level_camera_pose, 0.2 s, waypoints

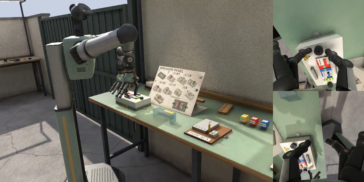R -63 450 1403, 0 100 0, -80 -1 -60, 41, tips 0 -31 145, 23 102 129, 0 28 147, -23 99 133. L -136 514 1689, 1 100 0, 94 -1 34, 37, tips 0 28 145, 23 -102 129, 0 -27 146, -23 -95 135. Base. Camera 603, -2 29 96, 100 6 0
R484613601500600500420499440041t500500500i500500500m500500500r500500500 L466628672501600500594499534037t500500500i500500500m500500500r500500500 B500500500

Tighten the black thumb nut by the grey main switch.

Rt500499500r500504496 L466629672501600500570499572034t500497500m500503500r500493494
